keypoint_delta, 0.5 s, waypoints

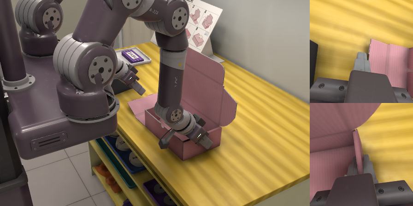R 158 700 937, 55 76 34, 53 0 -85, 13. L -59 691 1266, 56 79 26, 53 -10 -84, 0. Base. Camera 737, 0 51 86, 100 1 0

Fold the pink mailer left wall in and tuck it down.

R499499499503501496498501504 L499505500504499495499501502 B500500500
